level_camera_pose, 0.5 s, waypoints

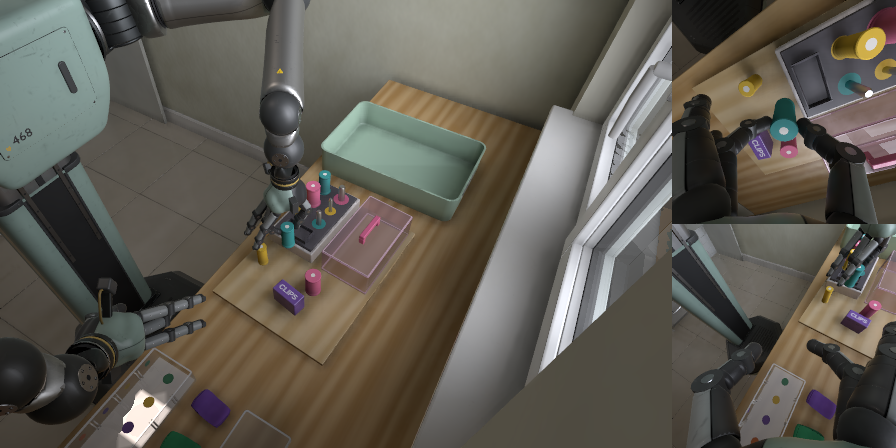R -304 670 358, -2 63 78, 100 -1 3, 52, tips 0 -35 145, 23 103 129, 0 34 146, -23 101 131. L -83 783 640, -2 100 -1, 89 3 45, 26, tips 0 23 144, 23 -85 142, 0 -21 146, -23 -83 143. Base. Camera 923, 3 77 64, 100 -4 0
R424667340498563578600499503052t500500500i500500500m500500500r500500500 L479696410498600499589503545026t500500500i500500500m500500500r500500500 B500500500

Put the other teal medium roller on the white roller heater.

R424668340498563578600499503053t500499500r500502499 L495685427497600499589503545011t500490497i500504502m500515495r500503502
